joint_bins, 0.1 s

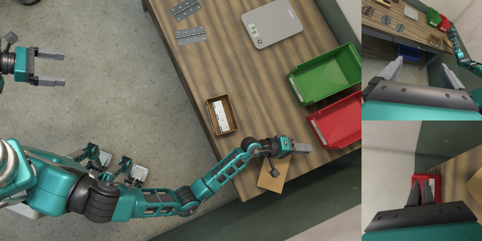R joints 12 47 18 70 -27 -47 -42, 435 -791 113, 33 -93 -17, -34 6 -94, 10. L joints 42 29 -13 138 -102 91 28, 366 64 271, 35 -79 -50, -78 -54 32, 94. Torso joints 237. Camera 228 -395 1106, 14 6 -99, 36 -93 0

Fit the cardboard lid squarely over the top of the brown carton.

131 127 132 127 134 119 127 28 128 128 128 128 128 128 128 255 128
